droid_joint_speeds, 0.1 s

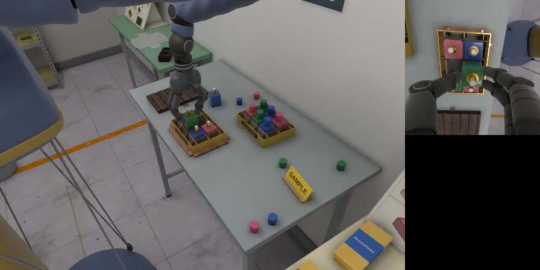R joints 87 27 -115 116 -67 -13 13, 582 -70 114, -2 1 -100, -96 28 2, 40, tips 0 -32 176, 15 30 178, -15 30 178. Torso joints 879. Base. Camera 39 -762 748, 50 58 -65, 71 -70 -8

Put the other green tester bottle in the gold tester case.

[-0.03, 0.00, -0.01, -0.03, 0.02, -0.03, -0.03, 0.84, 0.000, 0.000, 0.000, 0.000, 0.000, 0.000, 0.000, 0.000, 0.000, 0.000, 0.000, 0.000, 0.00]
